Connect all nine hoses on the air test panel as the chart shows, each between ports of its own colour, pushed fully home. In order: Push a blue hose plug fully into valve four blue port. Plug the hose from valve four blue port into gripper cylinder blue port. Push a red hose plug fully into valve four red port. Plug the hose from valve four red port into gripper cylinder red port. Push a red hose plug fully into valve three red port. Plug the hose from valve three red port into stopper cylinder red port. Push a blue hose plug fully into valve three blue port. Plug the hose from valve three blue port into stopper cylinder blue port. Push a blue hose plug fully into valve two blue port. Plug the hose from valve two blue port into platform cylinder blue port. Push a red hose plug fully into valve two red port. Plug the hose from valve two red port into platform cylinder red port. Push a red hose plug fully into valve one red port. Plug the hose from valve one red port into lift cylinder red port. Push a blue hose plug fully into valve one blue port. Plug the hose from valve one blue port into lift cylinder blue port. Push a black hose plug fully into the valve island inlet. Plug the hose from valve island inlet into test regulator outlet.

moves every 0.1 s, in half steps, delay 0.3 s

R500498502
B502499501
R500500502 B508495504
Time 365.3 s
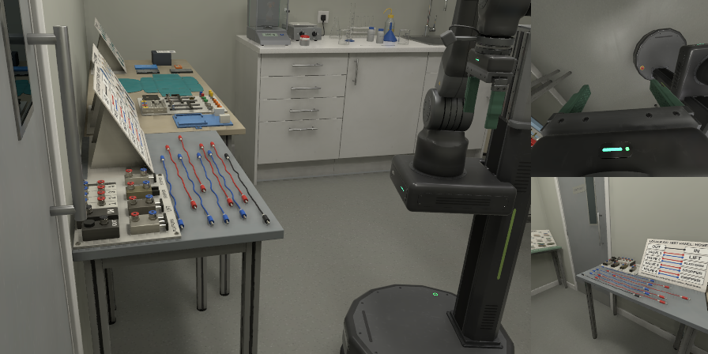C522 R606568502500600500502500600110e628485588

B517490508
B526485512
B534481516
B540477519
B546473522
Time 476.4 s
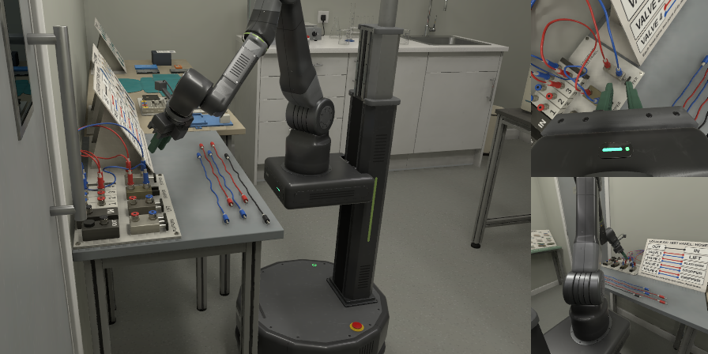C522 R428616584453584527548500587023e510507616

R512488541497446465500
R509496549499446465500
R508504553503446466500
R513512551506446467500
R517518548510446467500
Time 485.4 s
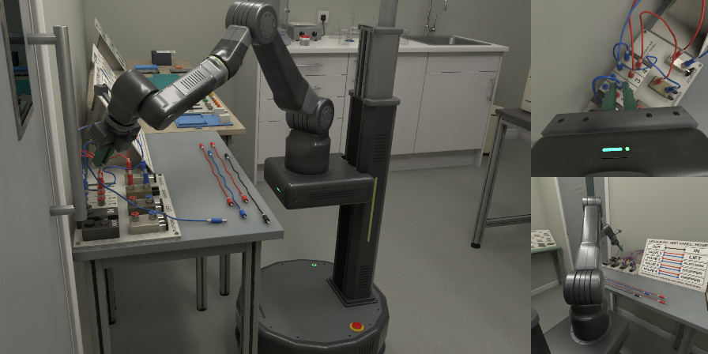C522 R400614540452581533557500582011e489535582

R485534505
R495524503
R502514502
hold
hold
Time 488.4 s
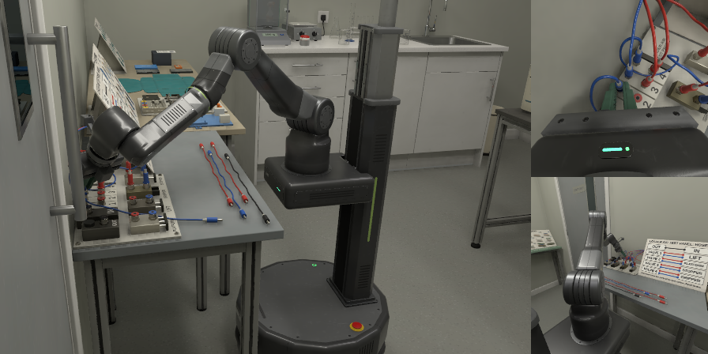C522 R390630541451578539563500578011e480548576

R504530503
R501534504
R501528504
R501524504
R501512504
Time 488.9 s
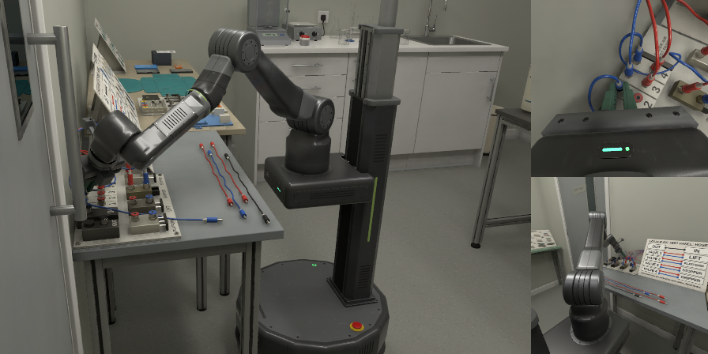C522 R390632541450577539563501578011e479550576

R502500502
R502498502
hold
hold
R504498503500500500512
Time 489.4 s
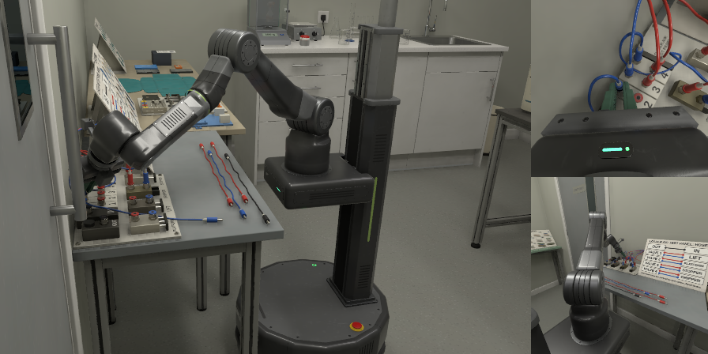C522 R390632541451578539563500578011e479549576

hold
hold
hold
hold
hold
R507488497
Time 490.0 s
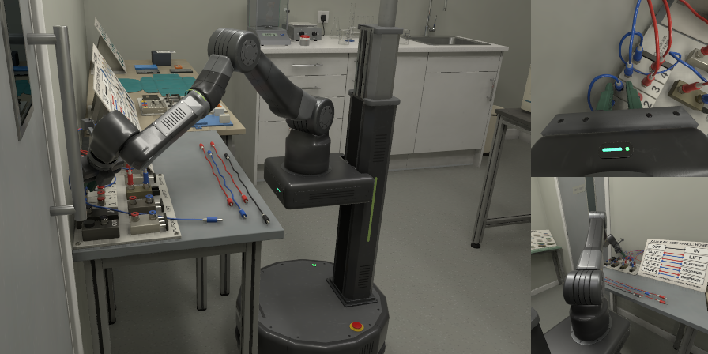C522 R391632541451578539563500578023e480549576

R519468487
R533446478498500500500
R542434473
R549428479492496490500
R555428490483490474500
R560438503475486463500
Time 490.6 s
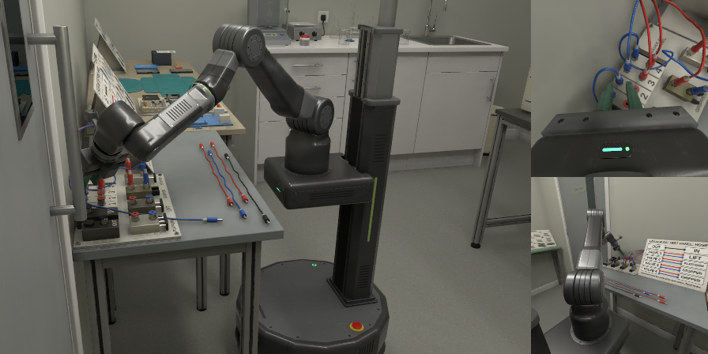C522 R396623537451578539563500578023e484545576

R568458507470484456500
R578480507469484451500
R584494506469484447500
R589502505471482448500
R589504503474482446500
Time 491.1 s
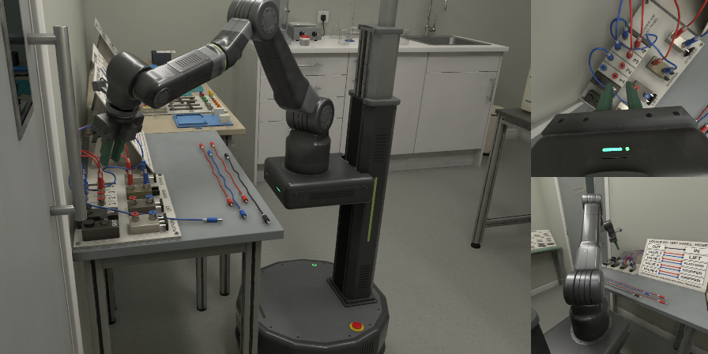C522 R413610536477596514552500585023e492528588

R591504503476482444500
R591504505476484444500
R588508507478484443500
R584516508480482443500
R574530508483482442500
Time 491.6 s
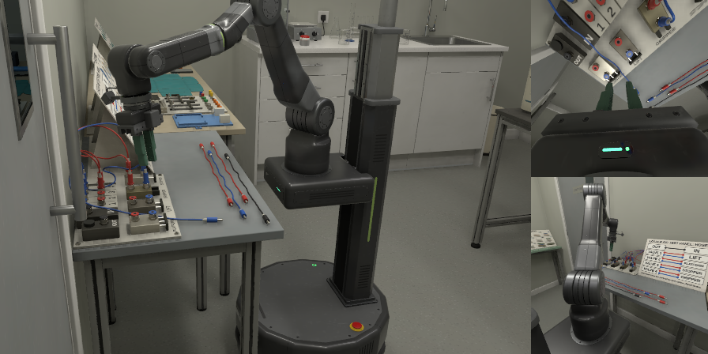C522 R434611536519598493539499592023e492523596

R563546512485484442500
R548550513487486449500
R536542513490488459500
R524528511493492472500
R511514508
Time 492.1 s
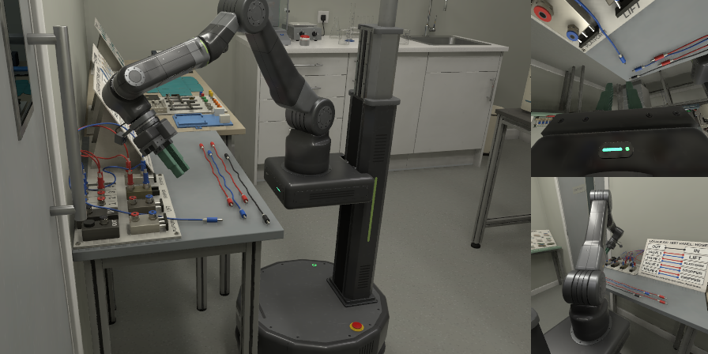C522 R454620538568572485523499597023e481531594

R503504505499498496500
hold
hold
hold
R511510498500492500500
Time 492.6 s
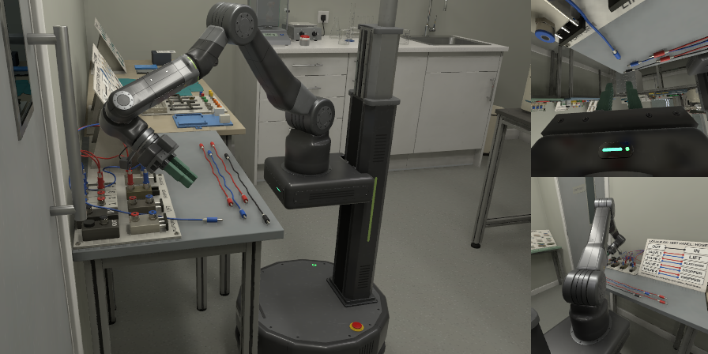C522 R458624539577562485519500598023e477535592

R522524494500482500500
R530534492500472500500
R532540490500468500500
R536552493500472500500
R537560497500480500500
R532554502500490500500
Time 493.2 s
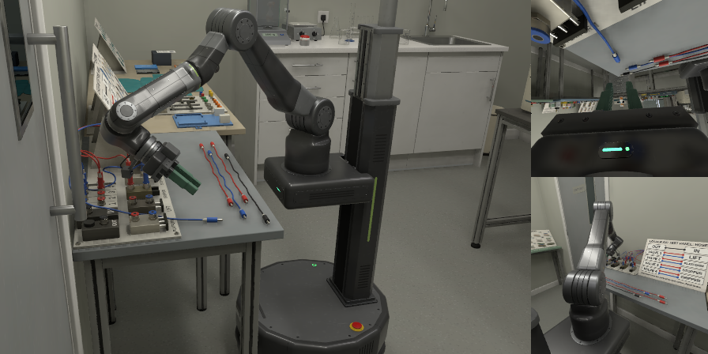C522 R462629537579562497504500600023e478541585

R524546503
R518536503
R512526502
R506512503
R502504502
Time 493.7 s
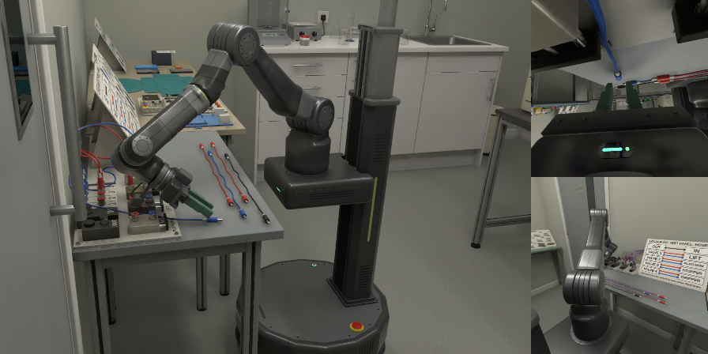C522 R470643536579561507491500600023e479547578

hold
hold
R502498502500500502477
hold
hold
hold
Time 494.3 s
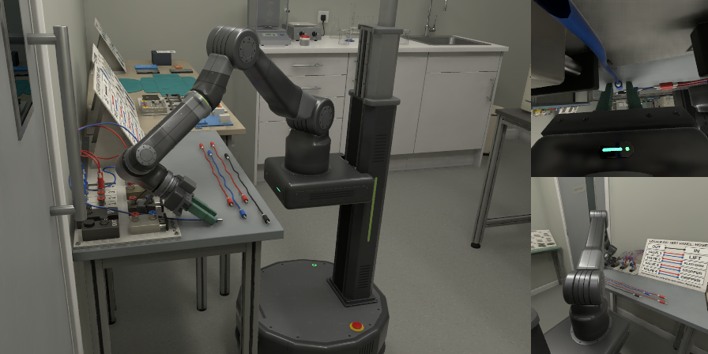C522 R471646536579561507492500600023e479548578

hold
hold
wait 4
R500478502499502506500
R500454502499508516500
R498440500500516533500
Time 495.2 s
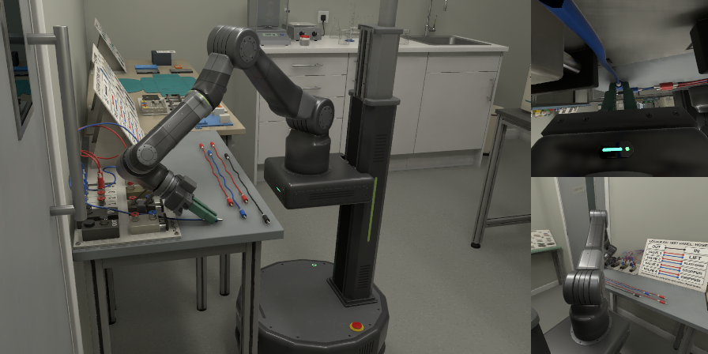C522 R471646536578562507492500600011e479547578

R495440495499522547500
R488438488502524555500
R481436482503526558500
R478438477507526558500
R477440479509528557500
